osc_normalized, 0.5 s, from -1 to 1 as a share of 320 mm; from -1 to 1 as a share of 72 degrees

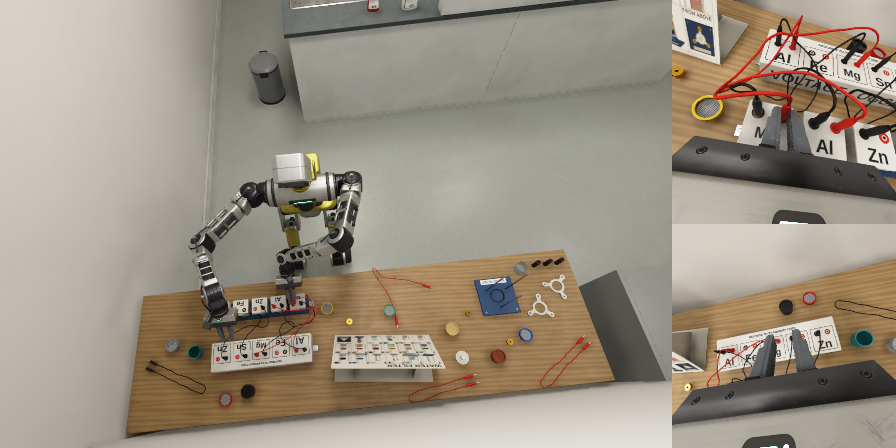R 641 -318 1088, 64 0 -77, 1 -100 0, 23. L 483 -97 894, 78 1 -62, 1 -100 -1, 10. Base. Camera 859 144 2467, -42 -1 -91, 10 99 -5

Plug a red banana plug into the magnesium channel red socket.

[0.000, 0.000, 0.000, 0.000, 0.000, 0.000, 0.58, 0.000, 0.000, 0.011, 0.000, 0.000, 0.000, 1.00, 0.000, 0.000, 0.000]
